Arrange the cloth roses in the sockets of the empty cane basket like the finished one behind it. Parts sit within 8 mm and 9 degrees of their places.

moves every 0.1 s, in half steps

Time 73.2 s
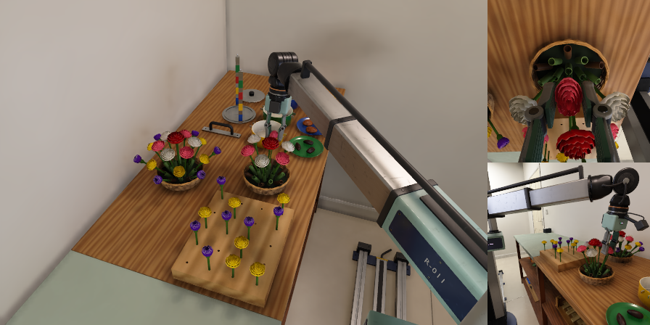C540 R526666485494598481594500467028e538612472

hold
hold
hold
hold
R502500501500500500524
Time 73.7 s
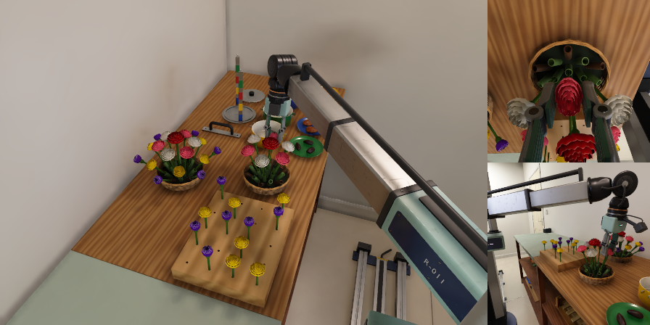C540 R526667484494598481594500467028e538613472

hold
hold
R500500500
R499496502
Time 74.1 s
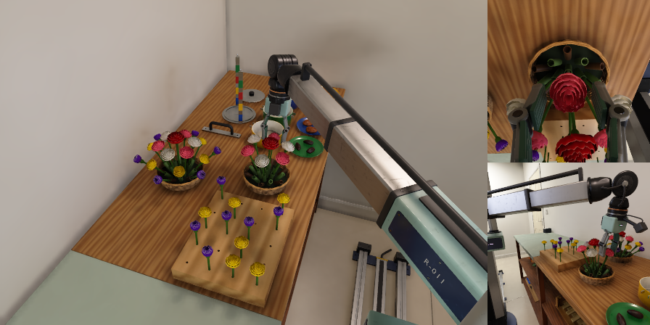C540 R526667485494598481594500467052e538613472

R501478507
R502456510
R498434499503498499500
R492422480505498498500
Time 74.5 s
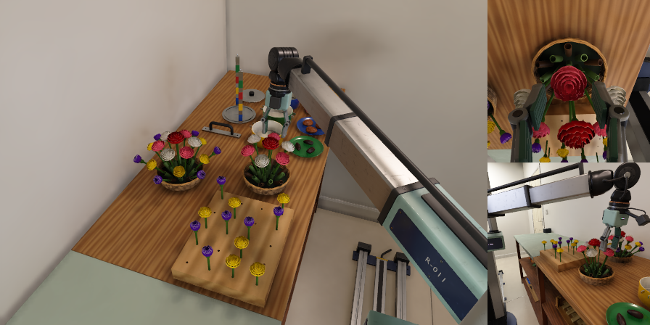C540 R526661485494598482594500467052e538609473

R478422445513494497500
R466430414521492497500
R456452389527490495500
R448474374529488494500
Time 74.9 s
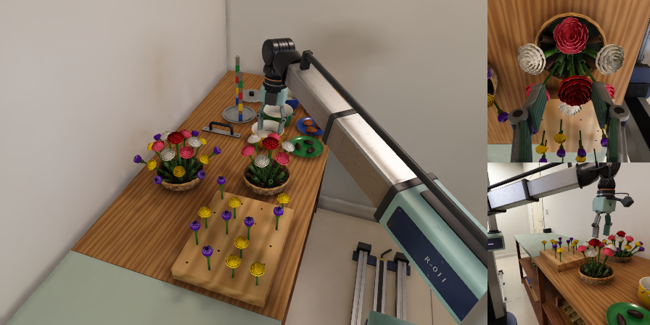C540 R521650473496600492596501471052e534598458

R444498370529488494500
R440514368529488494500
R439526370529488494500
R438534372529488494500
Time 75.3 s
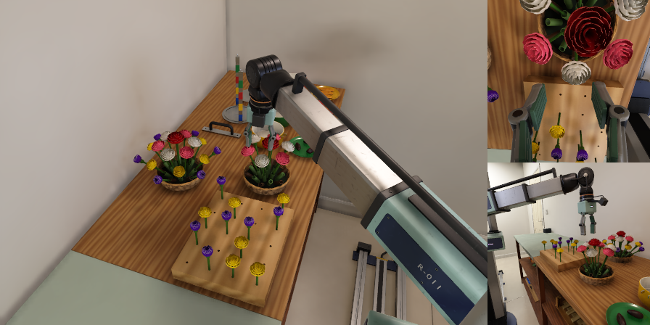C540 R512652453500600508597502478052e526599430

R437538373528488494500
R436542375528488494500
R437548378529488492500
R442556382529490492500
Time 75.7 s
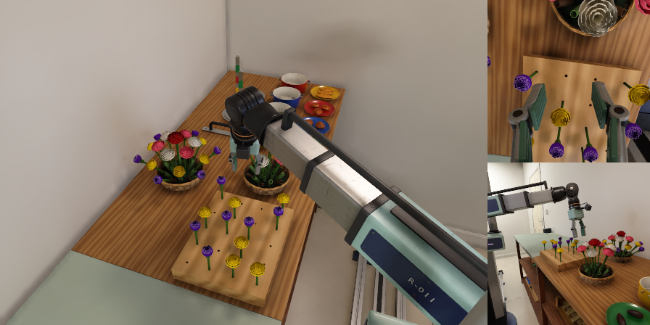C540 R503658436502598521599502483052e517606404

R451568400523492494500
R461578421515494496500
R475584452
R487584476
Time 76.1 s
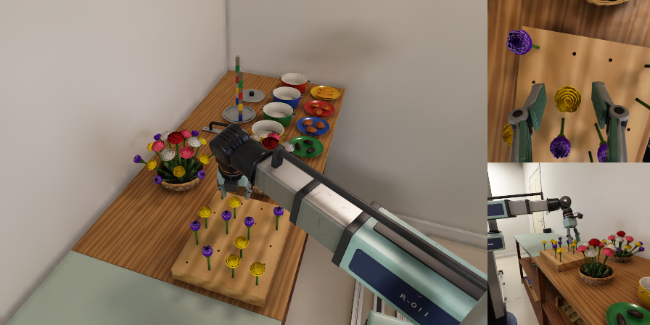C540 R496671422504595532599500487052e512617386

R495570491
R500554496
R499532497
hold
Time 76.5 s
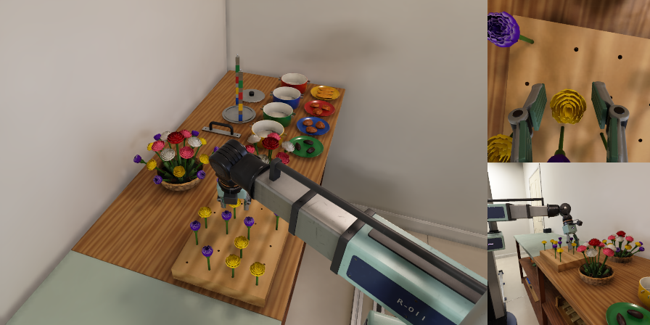C540 R496679421504595532599500487052e511625385

R500506500
hold
hold
hold
R500500500500500500469
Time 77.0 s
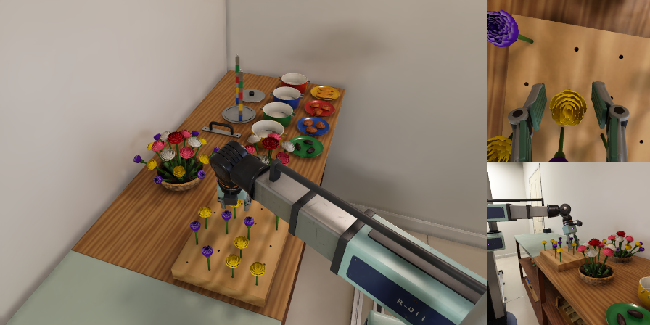C540 R496680421504595532599500487052e511626385

hold
hold
hold
hold
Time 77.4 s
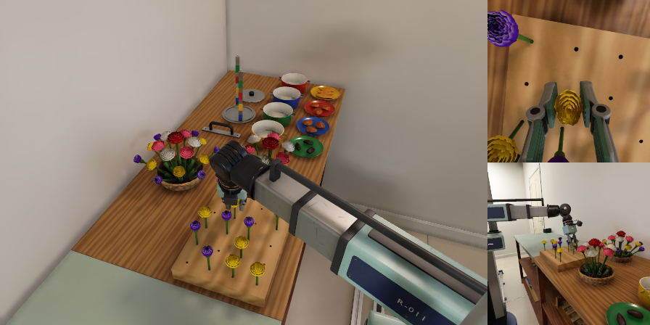C540 R496679421504595532599500487025e511626385

hold
hold
hold
R500478500
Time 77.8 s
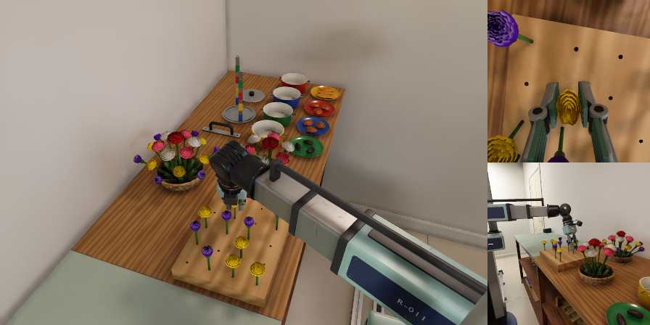C540 R496679421504595532599500487022e511626385

R499450502
R501416507
R503394517
R507390544495496497500
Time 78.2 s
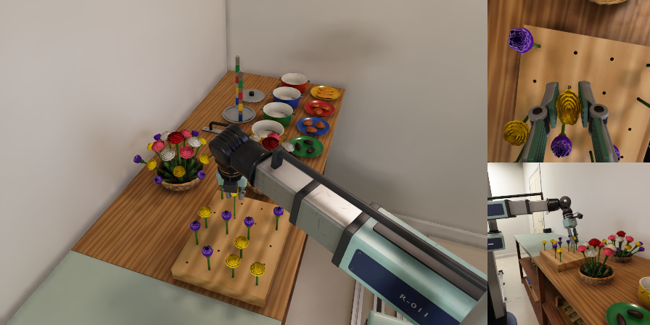C540 R496667422504595532599500488022e511617386

R512396575490494497500
R518410605482490496500
R520420623479490497500
R522428633475488497500
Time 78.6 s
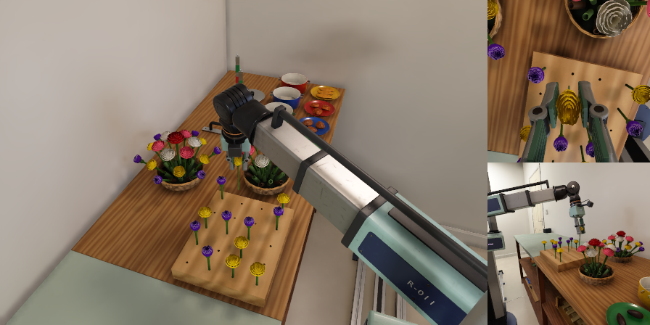C540 R498653437504597524600498492022e512603402

R523434638475488497500
R524438641474488498500
R526442642474488498500
R525448644474488498500
